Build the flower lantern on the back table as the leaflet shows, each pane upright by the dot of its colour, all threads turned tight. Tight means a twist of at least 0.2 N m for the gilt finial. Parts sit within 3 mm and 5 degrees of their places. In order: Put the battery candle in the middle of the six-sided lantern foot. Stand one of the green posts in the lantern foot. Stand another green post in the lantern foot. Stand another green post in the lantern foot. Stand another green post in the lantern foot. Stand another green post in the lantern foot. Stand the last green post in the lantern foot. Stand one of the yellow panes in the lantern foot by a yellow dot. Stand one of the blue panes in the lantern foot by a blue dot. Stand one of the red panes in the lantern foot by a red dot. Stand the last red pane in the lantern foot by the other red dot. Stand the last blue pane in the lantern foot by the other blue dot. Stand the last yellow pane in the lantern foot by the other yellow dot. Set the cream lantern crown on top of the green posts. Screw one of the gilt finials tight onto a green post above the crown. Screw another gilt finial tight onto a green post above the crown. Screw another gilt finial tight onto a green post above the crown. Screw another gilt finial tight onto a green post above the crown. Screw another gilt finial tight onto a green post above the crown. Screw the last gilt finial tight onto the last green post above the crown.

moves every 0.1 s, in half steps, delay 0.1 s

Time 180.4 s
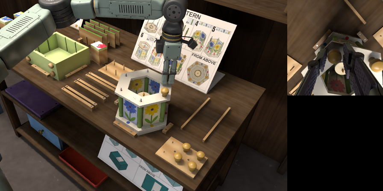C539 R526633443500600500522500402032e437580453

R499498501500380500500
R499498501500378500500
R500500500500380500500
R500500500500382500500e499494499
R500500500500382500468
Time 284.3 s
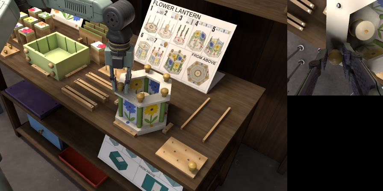C539 R486634427500600500600500493025e402572460

hold
hold
hold
hold
R500498500500518500500
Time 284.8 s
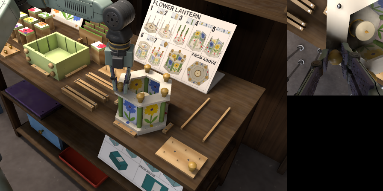C539 R486634427500600501600500493023e402571460

R501500499500564500500
R501500499500604500500e506538511
R501500499500618500500
R501500499500622500500
R501500499500622500500
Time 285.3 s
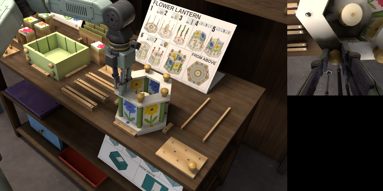C539 R487634427501600500569500428023e403578462

R500500497500622500500
R499500499500620500500e505536507
R499500499500622500500
R499500499500622500500
R499500499500622500500e497496500
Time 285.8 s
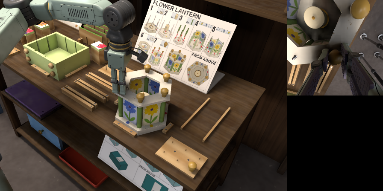C539 R487634427500600500466500406023e405586464

R499500499500624500500
R499500499500622500500
R499500499500622500500e497492500
R499500499500622500500
R499500499501620499500
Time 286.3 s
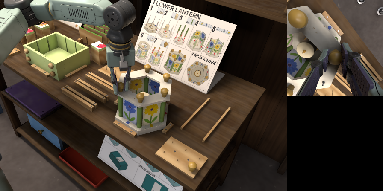C539 R487634427500600499400500491023e405586464

R500500500499620499500e496492499
R500500500500620500500
R499500501501620499500
R497500500500620500500e499504501
R500500500500462500500e499490499
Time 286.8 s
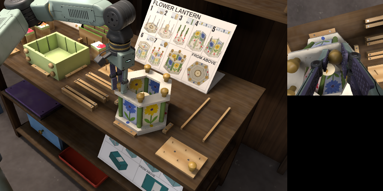C539 R486634427500600500446500584023e405587464

hold
hold
hold
hold
R500500500500532500500
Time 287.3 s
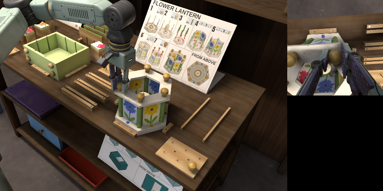C539 R486634427500600500425500566023e405586464

R500500500500566500500
R500500500500582500500e500486497
R500500500500582500500
R500500500500568500500
R500500500500548500500
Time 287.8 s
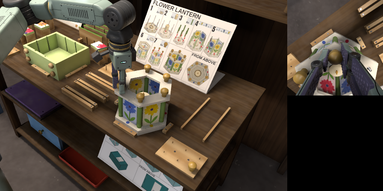C539 R486634427500600500474500597023e405585463

R500500500500528500500
R500500500500516500515
hold
hold
hold
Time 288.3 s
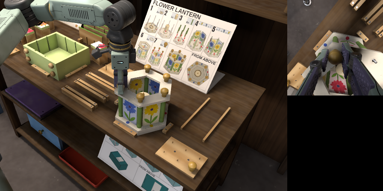C539 R487634427500600500492500600030e405587464

hold
hold
R500496500
R500484500
R501468499500498500500
R510444493500484500500
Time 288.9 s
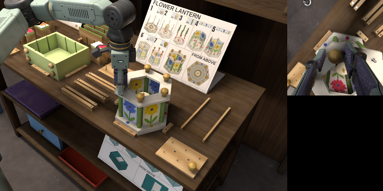C539 R487633427500600500493500600038e405586464

R522430482500466500500
R549450455500444500500
R575484433500428500500
R587500423500420500500
R582502426500420500500
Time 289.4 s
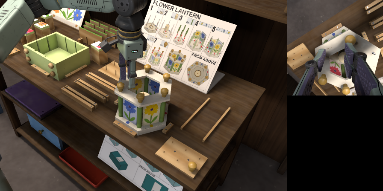C539 R494620421500600500462500593038e417575459

R578502430500420500500
R576502432499420499500
R575504433499420499500
R575504433501418499500e580498449
R574510435501418499500e578510447
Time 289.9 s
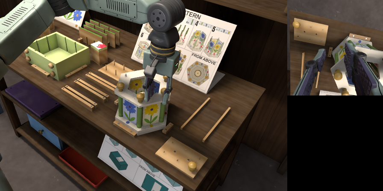C539 R518621399499600499407499536038e441567446

R572520436500420497500
R567540442499420499500
R563562444500418500500
R555586452501420499500
R548600457501422499500
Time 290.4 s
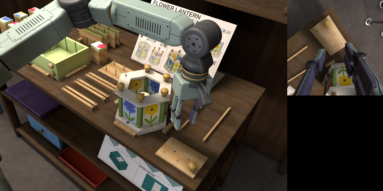C539 R536629383499600499407499463038e460570431

R538598467500434497500
R530590473500448497500
R519570485500470497500
R508548494
R500524500
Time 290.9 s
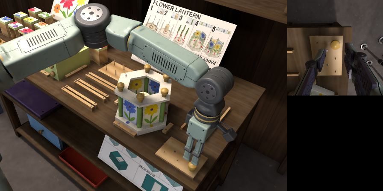C539 R546652374500600500439500421038e470580423

R499508501500500500500
hold
hold
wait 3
R500498500
hold
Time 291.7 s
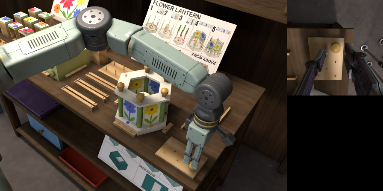C539 R546655374500600500440500420038e470581423

hold
hold
R500510500
R499524499
R499540499
R499550499
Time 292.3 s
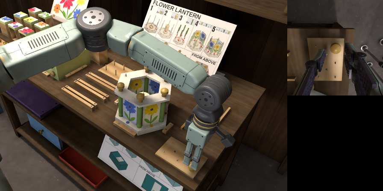C539 R545657374500600500440500420038e470582423

R500544500
R500532500
R500514500
hold
hold
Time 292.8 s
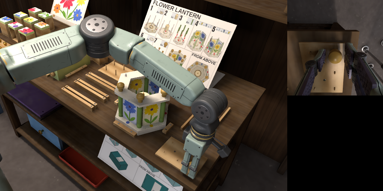C539 R545666374500600500440500420038e471587423

R501500501500502500462
hold
R500500500500500500500
hold
hold
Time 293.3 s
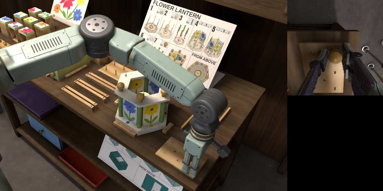C539 R545666374500600500439500421024e471587423

hold
hold
hold
hold
hold
R500484500
